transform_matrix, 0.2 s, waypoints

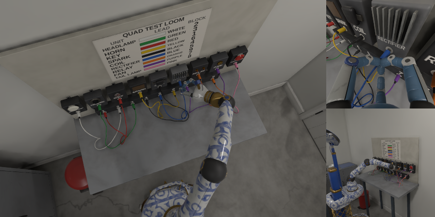R 677 -217 181, 71 58 -41, 35 -79 -51, 0, tips 0 -8 134, 5 3 132, -7 5 134. Base. Camera 260 15 1225, 30 -10 -95, -30 -95 0
matrix: 0.617 0.346 0.707 0.677 -0.219 -0.787 0.577 -0.217 0.756 -0.511 -0.410 0.181; gripper: 0.000; thumb: 0.000 -0.008 0.134; index: 0.005 0.003 0.132; middle: -0.007 0.005 0.134
base: 0.000 0.000 0.000

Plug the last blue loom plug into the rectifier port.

matrix: 0.616 0.345 0.708 0.683 -0.220 -0.788 0.576 -0.217 0.756 -0.510 -0.410 0.183; gripper: 0.017; thumb: 0.000 0.011 0.117; index: -0.017 -0.010 0.110; middle: 0.017 -0.010 0.107
